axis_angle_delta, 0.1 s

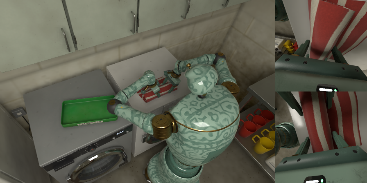R 428 -70 40, 2 37 -93, 100 -5 0, 74. L 433 23 40, -2 -38 -93, 100 -4 -1, 74. Base. Camera -198 601 1105, 51 -34 -79, -50 -87 5

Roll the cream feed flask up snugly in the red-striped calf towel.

right position: -0.1 0.0 0.2; rotation: 0.19 -0.90 -0.40 0.3; gripper: 8.2
left position: -0.1 0.0 0.0; rotation: -0.49 -0.85 0.21 0.3; gripper: 8.2
base: 0.0 0.0 0.0
